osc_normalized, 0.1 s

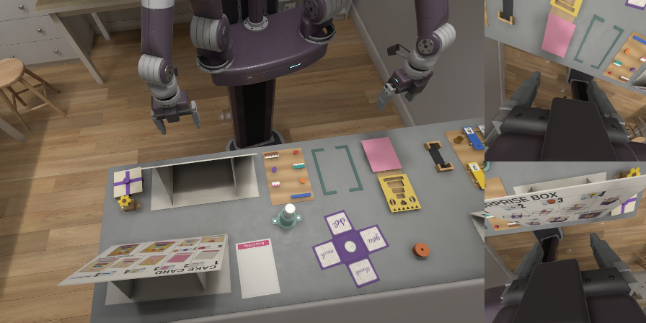R 283 -359 333, 0 0 -100, -13 -99 0, 94. L 399 306 303, 0 0 -100, 0 -100 0, 94. Base. Camera 814 -293 1005, -46 10 -88, 30 95 -5

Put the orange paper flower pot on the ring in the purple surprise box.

[0.002, 0.002, 0.000, 0.000, 0.000, 0.000, -1.00, 0.002, 0.002, -0.001, 0.000, 0.000, 0.000, -1.00, 0.171, 0.075, -0.037]
